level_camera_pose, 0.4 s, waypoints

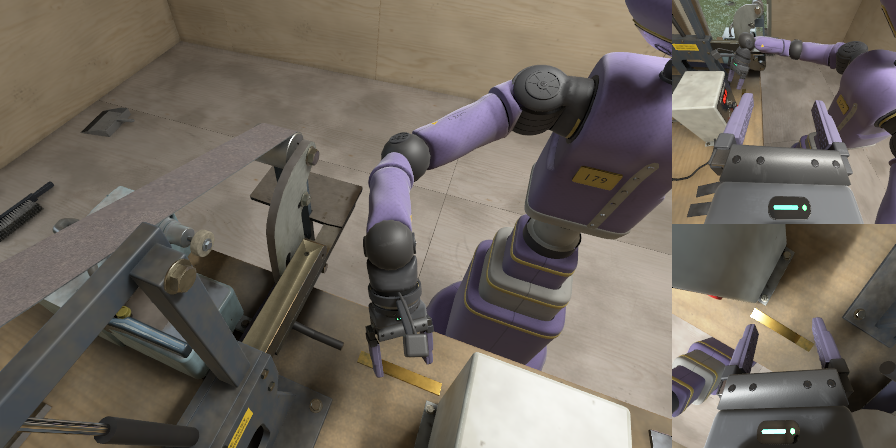R 81 541 187, 13 84 -53, -97 -1 -25, 63. L 474 280 186, -84 15 53, 54 4 84, 68. Camera 649, -2 78 63, 100 3 0
R520635297513584447403499475063 L619570296416515553554504584068

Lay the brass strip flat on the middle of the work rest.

R523640300535584459424500435063 L619570296416515552553504584068
